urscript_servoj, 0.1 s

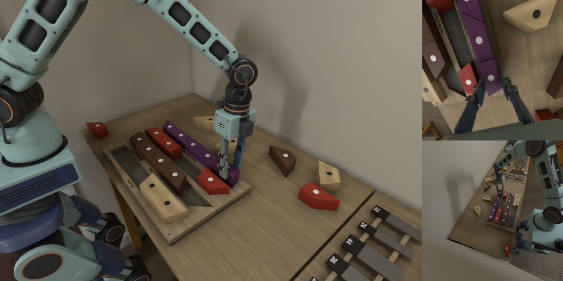R joints 35 40 1 94 -6 51 -120, 444 -305 65, -10 -2 -99, 99 0 -10, 39. Torso joints 382. Base. Camera 75 -695 537, 50 65 -57, 78 -62 -3
servoj([0.6050, 0.6982, 0.0130, 1.6378, -0.1041, 0.8815, -2.1013])
rq_move(183)
set_torso([0.382])
set_base([0.000, 0.000, 0.0000])

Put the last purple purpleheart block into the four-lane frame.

servoj([0.6471, 0.6697, 0.0363, 1.7119, -0.0775, 0.7790, -2.1384])
rq_move(200)
